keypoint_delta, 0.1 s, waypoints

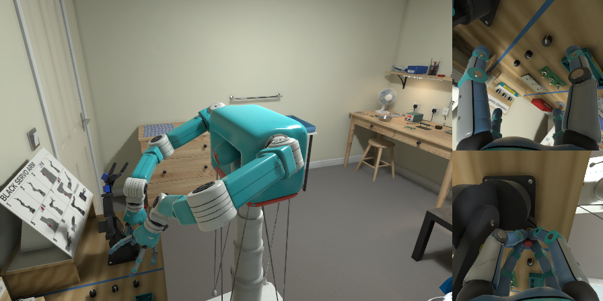R -354 696 837, -14 99 0, 87 12 -48, 8, tips 0 -10 122, 9 0 123, 0 12 122, -12 0 122. L -309 662 687, -55 82 -17, 79 57 23, 126, tips 0 73 123, 73 0 123, 0 -73 123, -73 0 123. Base. Camera 1595, 0 38 93, 100 0 0

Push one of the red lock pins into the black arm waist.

R499504501508501496493499504t499508496i485504491m496479487r520504488 L499499500t500500500i500500500
